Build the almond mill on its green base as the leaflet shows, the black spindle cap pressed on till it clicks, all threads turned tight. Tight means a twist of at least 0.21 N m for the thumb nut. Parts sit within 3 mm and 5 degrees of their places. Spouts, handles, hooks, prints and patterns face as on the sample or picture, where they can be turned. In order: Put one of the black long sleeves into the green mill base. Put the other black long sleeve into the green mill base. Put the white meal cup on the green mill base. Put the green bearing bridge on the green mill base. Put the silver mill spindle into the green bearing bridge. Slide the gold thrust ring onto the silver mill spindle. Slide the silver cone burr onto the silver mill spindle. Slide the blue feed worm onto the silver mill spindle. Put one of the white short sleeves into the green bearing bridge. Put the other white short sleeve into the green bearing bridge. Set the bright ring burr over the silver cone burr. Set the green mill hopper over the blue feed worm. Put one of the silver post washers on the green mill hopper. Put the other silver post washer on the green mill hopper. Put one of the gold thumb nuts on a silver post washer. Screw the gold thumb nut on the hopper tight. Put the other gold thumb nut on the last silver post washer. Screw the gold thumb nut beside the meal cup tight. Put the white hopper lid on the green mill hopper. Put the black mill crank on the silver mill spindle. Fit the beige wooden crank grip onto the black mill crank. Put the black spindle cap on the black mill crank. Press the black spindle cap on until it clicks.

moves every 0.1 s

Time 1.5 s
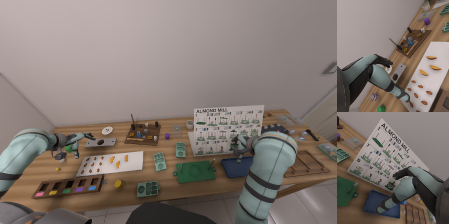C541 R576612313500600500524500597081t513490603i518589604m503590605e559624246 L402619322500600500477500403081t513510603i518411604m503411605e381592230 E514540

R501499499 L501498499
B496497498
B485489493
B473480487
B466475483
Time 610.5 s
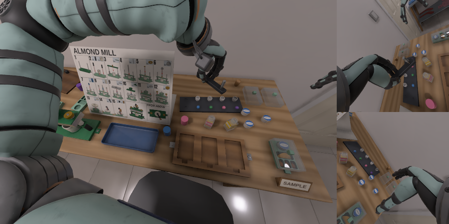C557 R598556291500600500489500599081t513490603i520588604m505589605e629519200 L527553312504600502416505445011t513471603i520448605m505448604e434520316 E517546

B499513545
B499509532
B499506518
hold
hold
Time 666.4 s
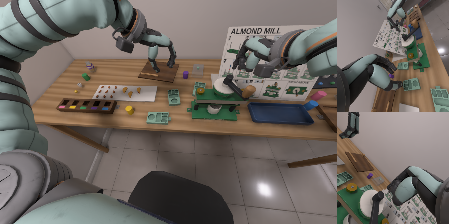C557 R550554324487594532491467594000t518537568i514540604m505537562e622526249 L496553328503600502414504450030t513482604i520439605m505439605e403527305 E517546

hold
R500499499
hold
R500499498
R502504490
R503510483
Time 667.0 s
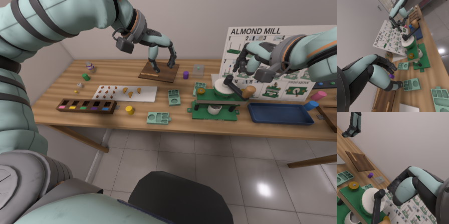C557 R551556322487594532491467594000t518537568i514540604m505537562e623527248 L496553328503600502414504450030t513482604i520439605m505439605e403527305 E517546

R502513484
R501514491
R500512497
R500509500
R499505502
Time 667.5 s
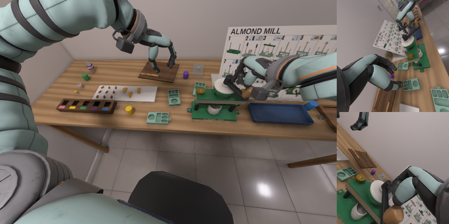C557 R551563319487594532491467594000t518537568i514540604m505537562e625530246 L496553328503600502414504450030t513482604i520439605m505439605e403527305 E517546

R499501503
R499499502
R499498501
R500498502
R500499502
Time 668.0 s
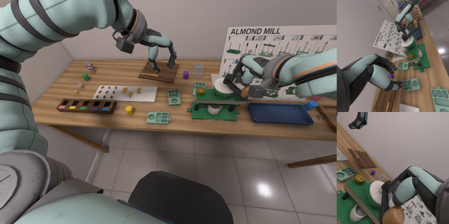C557 R551563321487594532491467594000t518537568i515539604m505537562e624531248 L496553328503600502414504450030t513482604i520439605m505439605e403527305 E517546

R499499501
R499499501
hold
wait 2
Ri500502501
hold
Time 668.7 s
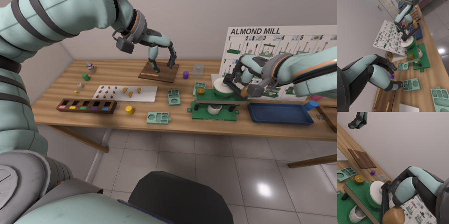C557 R551563322487594532491467594000t518537568i515539604m505537562e624531248 L496553328503600502414504450030t513482604i520439605m505439605e403527305 E517546

hold
hold
R500498498i499502501
R500498496i499503501
R500498495
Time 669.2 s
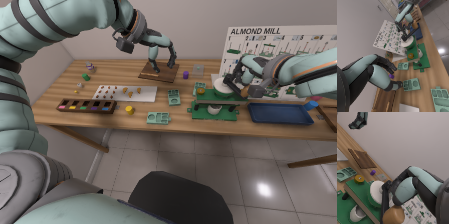C557 R551563321487594532491467594000t518537568i514541605m505537562e624531248 L496553328503600502414504450030t513482604i520439605m505439605e403527305 E517546

R500497495i500501500
R500493496i500499500
R501487497
R501478498
R503472498499500500500
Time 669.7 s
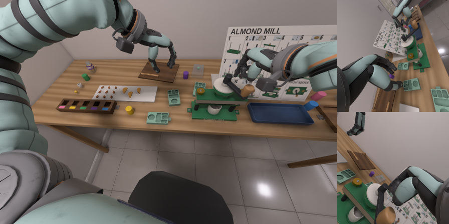C557 R552556320487594532491467594000t518537568i514540605m505537562e624528246 L496553328503600502414504450030t513482604i520439605m505439605e403527305 E517546

R514476493496499498500
R526484488494499497500
R536491484492499497500
R543495482490498496500
R546497482489498495500
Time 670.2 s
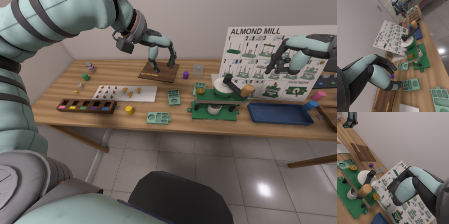C557 R570550312492598517487482597000t518537568i514540605m505537562e628522232 L496553328503600502414504450030t513482604i520439605m505439605e403527305 E517546

R545498482489498495500
R542498483490498495500
R537498484491498495500
R528498487493499496500
R519498492495499498500
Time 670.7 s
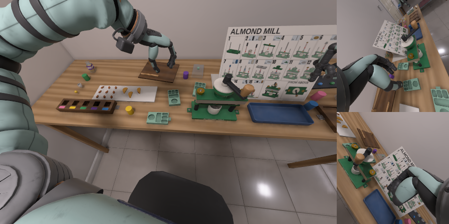C557 R590550304499600501483499599000t518537568i514540605m505537562e630521218 L496553328503600502414504450030t513482604i520439605m505439605e403527305 E517546

R509499496
R502499498499500499500
hold
hold
hold
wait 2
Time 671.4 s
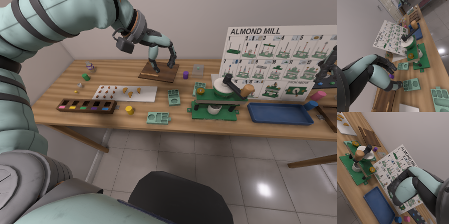C557 R592550303500600499483501599000t518537568i514540605m505537562e630521217 L496553328503600502414504450030t513482604i520439605m505439605e403527305 E517546

hold
hold
R499498499
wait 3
Rt500500506i499507502m500500503
Rt498493524i500522504m499504519
Rt496473536i502538502m499523537
Rt495457530i505538499m501543538
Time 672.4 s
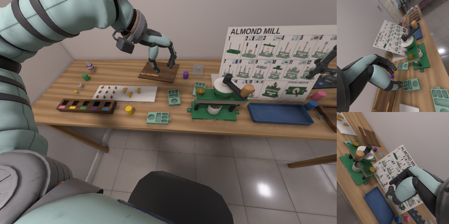C557 R591550303500600499483501599018t515525597i515566609m505545590e630521217 L496553328503600502414504450030t513482604i520439605m505439605e403527305 E517546

Rt497460515i505528497m503545525
Rt499474501i503516496m500533508
Rt500488498i502509498m500518501
hold
Lm500499500
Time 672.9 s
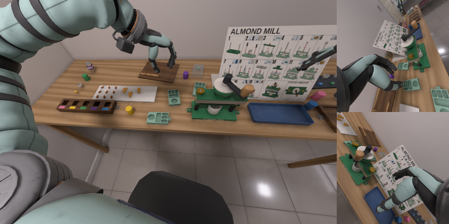C557 R591550303500600499483501599081t513490603i519588605m505589606e630521217 L496553328503600502414504450030t513482604i520439605m505439605e403527305 E517546

Lt500506500i500494500m500494500
Lt500512500i500488500m500488500
Lt500517500i500484500m500484500
Lt500519500i500482500m500482500
Lt500518499i500485500m500482500
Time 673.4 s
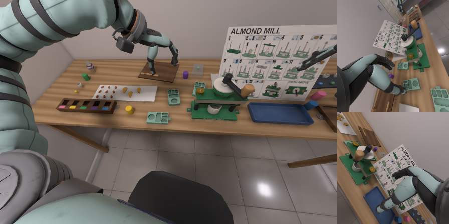C557 R591550303500600499483501599081t513490603i519588605m505589606e630521217 L496553328503600502414504450068t512501605i520420606m505420606e403527305 E517546

Lt500513498
Li500495499
Li500497499
hold
hold
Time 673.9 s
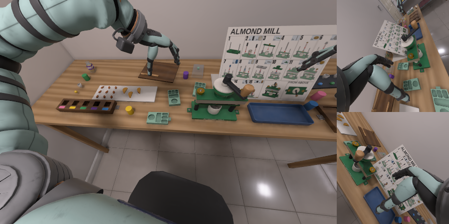C557 R591550303500600499483501599081t513490603i519588605m505589606e630521217 L496553328503600502414504450081t512510603i520411604m505411606e403527305 E517546

hold
hold
hold
hold
hold
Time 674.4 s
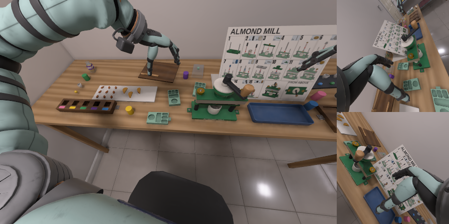C557 R591550303500600499483501599081t513490603i519588605m505589606e630521217 L496553328503600502414504450081t512511603i520411604m505411606e403527305 E517546

hold
hold
hold
hold
hold
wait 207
done
